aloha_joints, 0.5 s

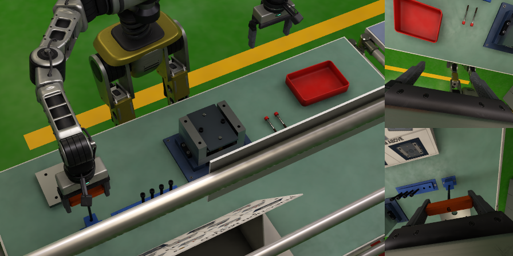R joints 105 44 -107 36 -79 95 -3, 551 -477 1104, -1 0 -100, -9 -100 0, 89. L joints 120 57 -104 117 -70 93 -127, 371 224 1131, 0 0 -100, -11 -99 0, 110. Torso joints 476. Base. Camera 1295 -699 2374, -49 35 -80, 56 83 2
[2.102, 0.991, -1.810, 2.047, -1.221, 1.628, -2.218, 1.00, 1.835, 0.765, -1.867, 0.635, -1.374, 1.665, -0.055, 0.81, 0.476, 0.000, 0.000, 0.000]

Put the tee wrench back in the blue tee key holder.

[2.102, 0.990, -1.810, 2.046, -1.221, 1.628, -2.218, 1.00, 1.805, 0.783, -1.864, 0.665, -1.373, 1.629, -0.042, 0.72, 0.476, 0.000, 0.000, 0.000]
